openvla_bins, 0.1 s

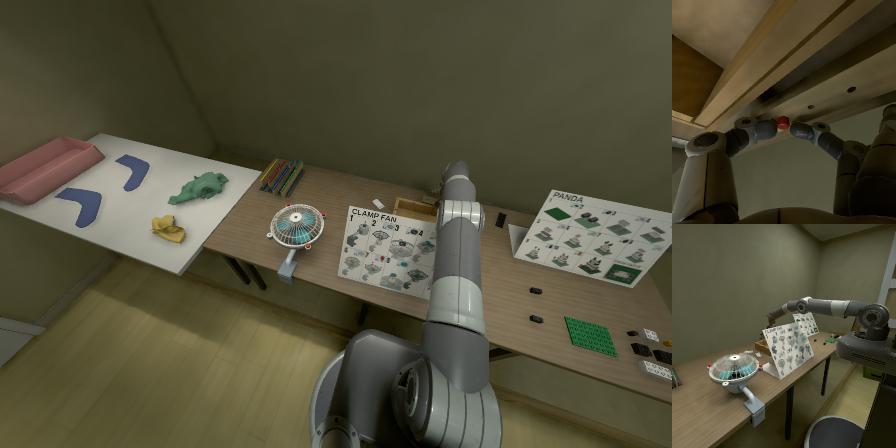R 586 -96 1111, 42 37 83, -43 -72 55, 15, tips 0 -20 158, 30 125 157, 0 18 160, -30 124 157. Base. Camera 851, 0 -61 -79

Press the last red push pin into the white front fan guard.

128 128 128 128 128 128 0 128 129 128 128 128 128 128 126 128 128 128 128 128 128 128
